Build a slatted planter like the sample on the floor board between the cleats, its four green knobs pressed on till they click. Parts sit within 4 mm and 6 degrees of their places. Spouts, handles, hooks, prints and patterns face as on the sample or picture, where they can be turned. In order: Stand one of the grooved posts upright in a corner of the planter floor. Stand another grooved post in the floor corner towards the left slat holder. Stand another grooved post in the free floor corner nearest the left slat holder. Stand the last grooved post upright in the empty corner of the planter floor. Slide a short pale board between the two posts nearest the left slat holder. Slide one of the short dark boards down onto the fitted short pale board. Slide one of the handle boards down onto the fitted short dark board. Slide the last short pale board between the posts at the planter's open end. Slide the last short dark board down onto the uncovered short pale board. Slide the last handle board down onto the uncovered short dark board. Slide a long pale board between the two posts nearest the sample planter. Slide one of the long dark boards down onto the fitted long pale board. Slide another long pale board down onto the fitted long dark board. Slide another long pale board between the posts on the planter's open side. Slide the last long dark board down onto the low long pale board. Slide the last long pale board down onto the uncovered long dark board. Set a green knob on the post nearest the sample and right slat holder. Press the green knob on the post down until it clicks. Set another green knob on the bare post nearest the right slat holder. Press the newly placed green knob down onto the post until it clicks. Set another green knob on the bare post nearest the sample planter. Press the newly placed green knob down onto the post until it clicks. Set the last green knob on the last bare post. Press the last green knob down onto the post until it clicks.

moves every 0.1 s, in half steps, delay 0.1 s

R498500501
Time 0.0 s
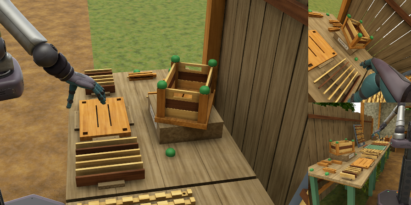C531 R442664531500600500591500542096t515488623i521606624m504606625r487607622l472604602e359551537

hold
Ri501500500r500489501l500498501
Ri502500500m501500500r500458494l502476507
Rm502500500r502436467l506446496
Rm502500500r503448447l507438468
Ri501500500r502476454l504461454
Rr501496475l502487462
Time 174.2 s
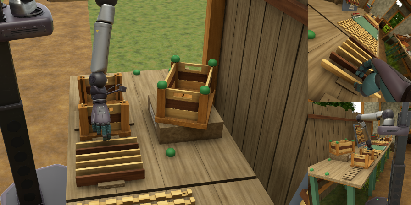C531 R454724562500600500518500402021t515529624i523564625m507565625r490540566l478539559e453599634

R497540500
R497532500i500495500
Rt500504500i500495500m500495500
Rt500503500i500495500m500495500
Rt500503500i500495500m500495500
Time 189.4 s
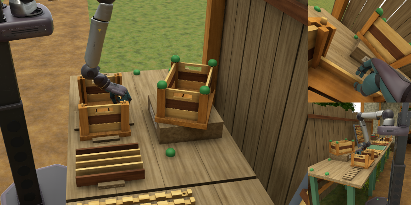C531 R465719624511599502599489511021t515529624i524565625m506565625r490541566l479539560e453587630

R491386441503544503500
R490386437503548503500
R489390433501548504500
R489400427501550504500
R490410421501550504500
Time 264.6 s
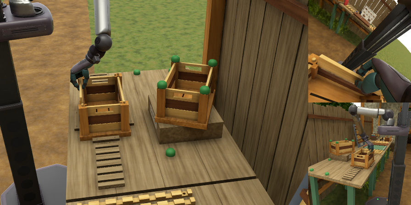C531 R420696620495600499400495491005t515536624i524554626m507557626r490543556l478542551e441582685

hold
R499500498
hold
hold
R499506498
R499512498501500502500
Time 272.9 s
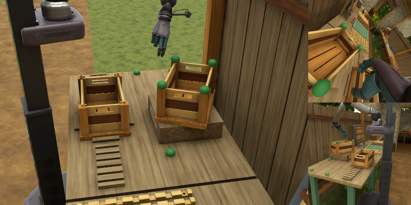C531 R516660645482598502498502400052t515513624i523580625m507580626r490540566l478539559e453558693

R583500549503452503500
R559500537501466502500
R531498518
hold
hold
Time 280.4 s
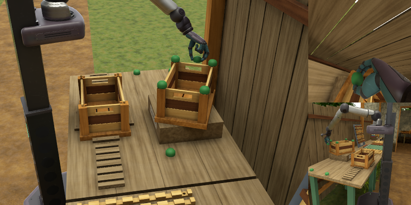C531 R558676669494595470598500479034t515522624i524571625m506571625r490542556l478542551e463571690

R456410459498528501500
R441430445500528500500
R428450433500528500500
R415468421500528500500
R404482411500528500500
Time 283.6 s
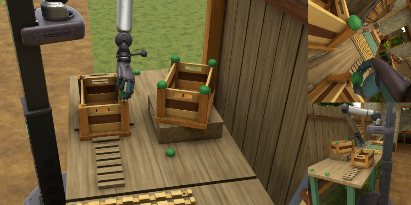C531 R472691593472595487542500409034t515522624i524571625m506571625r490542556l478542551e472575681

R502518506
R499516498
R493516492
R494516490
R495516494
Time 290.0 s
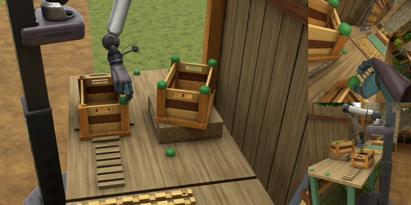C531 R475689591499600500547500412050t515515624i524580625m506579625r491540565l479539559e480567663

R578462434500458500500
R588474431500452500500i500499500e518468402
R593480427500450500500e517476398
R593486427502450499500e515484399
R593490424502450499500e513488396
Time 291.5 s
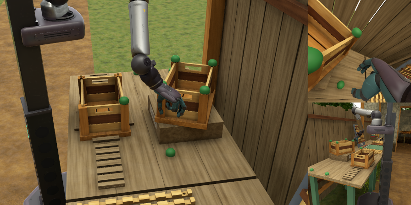C531 R521694555499600500600501494053t515513624i524580625m506581625r491540566l479539560e486577608

R502614499499452498500
R498618501500450500500
R497614503500452500500
R496604501502456499500
R496584501500466497500
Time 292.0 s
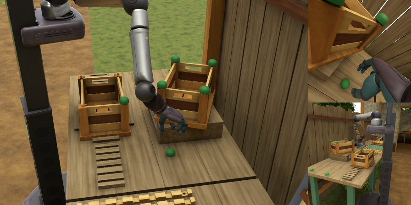C531 R522717555499600500596501528053t515513624i524580625m506581625r491540566l479539560e483601598

R496560501500476497500
R497536503499486498500
hold
hold
hold
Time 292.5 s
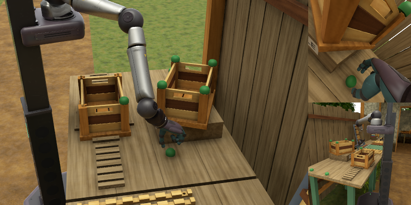C531 R522727555500600500591500541053t515513624i524580625m506581625r491540566l479539560e480610595

hold
hold
hold
R497498503
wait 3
R497512503500498500500
R497526503
R496544501
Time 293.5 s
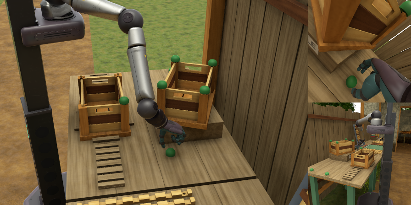C531 R522729555500600500591500542053t515513624i524580625m506581625r491540566l479539560e480612595

R497550500
R497540500e481534482
Re486508478
Rt500503500i500498500m500498500e490490474
R498504501t500505500i500495500m500495500
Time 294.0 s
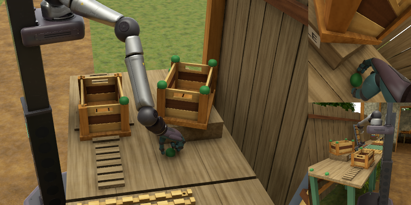C531 R522736555500600500591500542052t515513624i524580625m506581625r491540566l479539560e476617591

R498512501t500505500
R497514503t500504500i500495500m500496500
Rt500504500i500495500m500496500
Ri500495500m500496500
R497500500t500504500i500495500m500496500
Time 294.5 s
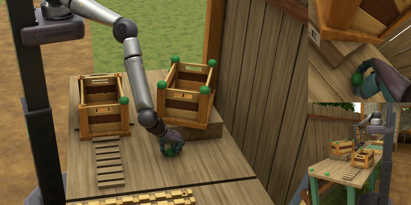C531 R522738555500600500591500542039t515519624i524572625m506574625r491540566l479539560e475618590

Rt500500501i500495500m500496500
Ri500499500m500500501
Rt501508498i499497499m500498499r499501499l500500499
Rt502517496i499495498m500496498r500500497l500500497
Rt502520495i499492498m500492497l501500497
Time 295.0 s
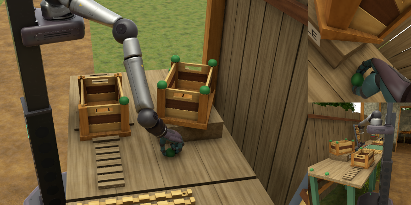C531 R522739555500600500591500542035t515521624i524570625m506572625r490540565l479539559e475619590

Rt501517496r500500497
R497494503i499490498m500490497r500500497l501501498
R494480502502498499500l500500498
R487460503502496499500t501513498i499492499m500493499r500500497l500500498
R476432505500490500500t501511498i499493499m500494499r500500497l500500498
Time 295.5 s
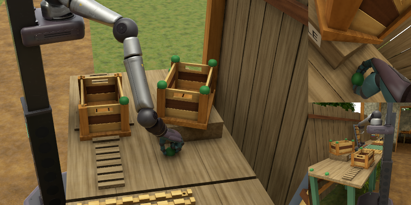C531 R521736555500600500590500543034t515522624i524570625m507571625r490540561l479539555e476616590

R462406512500484500500l500501498
R446388518500476500500t501513498r500501497l500501498
R436378521500470500500t501515497i499492498m499493498l500501498
R429374522500466500500t501517496i499491498m499492497
R425374523500466500500t501518496r499501499l500501499
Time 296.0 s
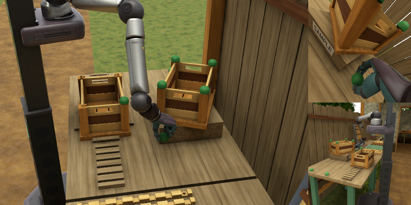C531 R512715558501600500582500557034t515522624i524570625m506571625r491541557l479541552e482595594

R422376523501466502500l500501499e506392519
R419382526501464502500r499502499
R412394527501464502500
R404408530501464502500
R396426533501466502500
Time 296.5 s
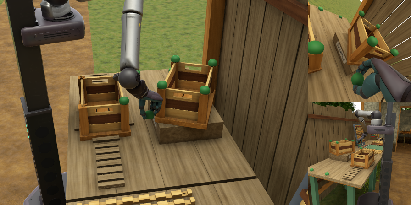C531 R495692563501600500566500575033t515522624i524570625m506571625r490543556l478542551e483575598

R387442535501466502500
R377460536501464502500
R370474540501464502500
R364490542501464502500
R361500545501466502500
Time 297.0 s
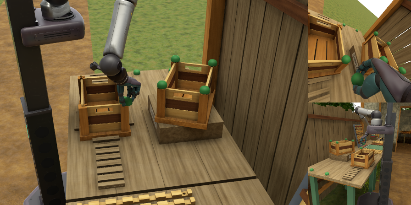C531 R471684571501600500546500589033t515522624i524570625m506571625r490543556l478542551e482568599

R360508543500466500500
R357512543500466500500
R357518543500464500500t502517496i498491498m501493498
R362520543500466503500t502516496
R375522540500468503500t502518496i498490498
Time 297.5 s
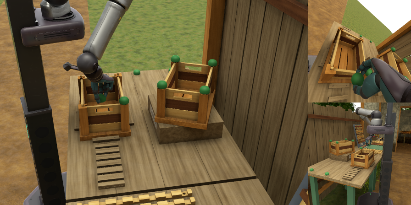C531 R443687580501600500523500597034t515522624i524570625m506571625r490543556l478542551e481572595

R394520534501474502500
R420514524501480502500
R445510516500486500500t502517496
R471504509t501512498i499493498m500495499
hold
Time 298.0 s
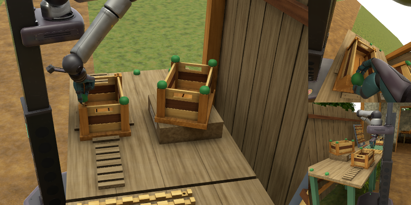C531 R427690585500600500509500600034t515522624i524570626m506571625r490543556l478542551e480578592

hold
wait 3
R497500500
R497502500
hold
hold
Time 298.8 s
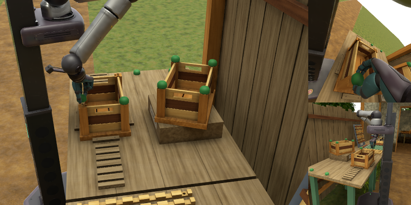C531 R427690585500600500509500600034t515521624i524570625m506571625r490543556l478542551e480579591

hold
R498502501
R497504500
R496510498
R495512497
R497516500
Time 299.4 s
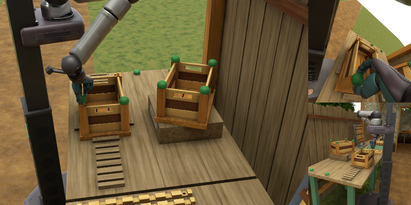C531 R426692584500600500509500600034t515521624i524570625m506571625r490543556l478542551e480580591

R500516503
R502516506
R504514507
R501514504
R498514501
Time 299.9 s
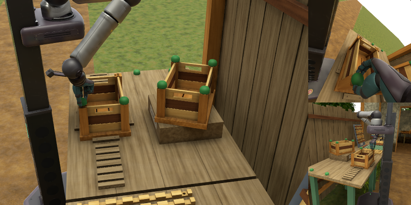C531 R427695585500600500509500600034t515521624i524570625m506571625r490543556l478542551e480582590

hold
hold
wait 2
Rt501506499i499496499m500498499
Rt499500500i500499500m500499500
Rt500498500i500502500m500502500
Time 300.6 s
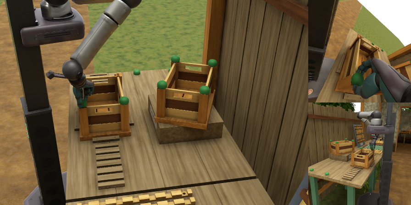C531 R427696585500600500509500600035t515521624i524570625m506571625r490543556l478542551e480583590

Rt500496500i500504500m500504500
Ri500504500m500504500
Rm500503500
Ri500503500m500502500r500500503l500499503
Rr500499504
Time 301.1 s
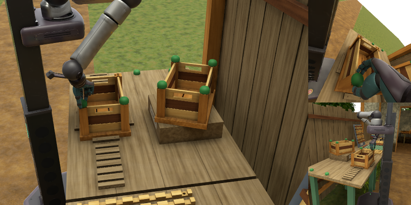C531 R427696585500600500509500600043t515517624i524575625m506576625r490543556l478542551e480583590

R498496501r500498507l501498506
R498490501l500499503
R500480500r500501504l500500503
R500466500t500501500r500500502l500500502
R500462500t501503500i499499500m500499500r500499503l501499503
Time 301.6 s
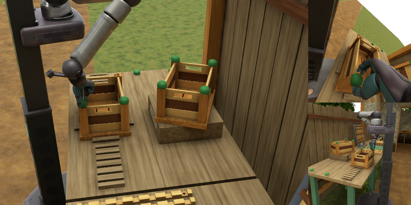C531 R427694585500600500509500600045t515517624i524576625m506576625r490541564l478540557e480581591

R498464501t501509499i499496500m500496499r500499501l501499501
R498476501t500503500i500498500m500498500r500499501l501499501
Rt501509499i500495500m500495499r500500499l501500499
R498494501501500502500t500502500i500499500m500499500r500500501l500500501
R498498501t500508498i500495499m500496499r500501498l500501499
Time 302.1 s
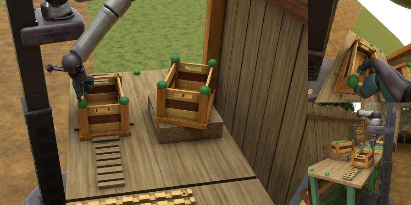C531 R427689585500600500509500600031t516526624i523572625m506572625r490540565l479539558e480577592

Rt499495501i500501500m500501501r500500501l500500501
hold
Rt500501502i500496501m500496501
Rt500503500i500498500m500498500
Rt502518495i499492498m500492497r500500498l500500499
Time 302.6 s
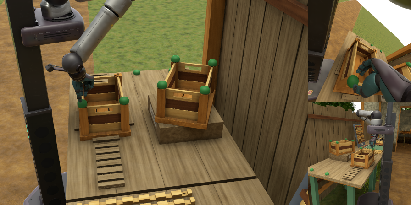C531 R427689585500600501509500600029t515525625i524569626m506569625r490540566l479539559e480577592

Rt500506500i500494500m500495500r500501500l501500500
Rt500502500i500497500r500500501
Rt499497502i501498501m500498501r500500501l500500501
Ri500498500m500498500
Rt501514495i499492498m500493497r500500498l500500499
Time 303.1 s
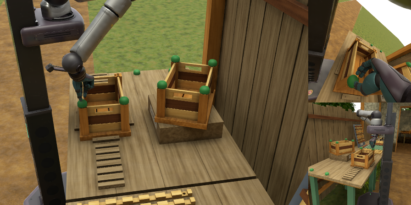C531 R427689585500600500509500600017t515531624i524563625m506564625r490540566l478539560e480577592

Rt500502500i500497500m500497500r500500499l501500500
Rt501511497i499495499m500495499r500500499l501500499
Rt499494502i501502501m500501501r500500501l500500501
Rt500505499i500497499m500497499r500500499l500500499
R498500501t499493502i501502501m500502501r500500501l500500501
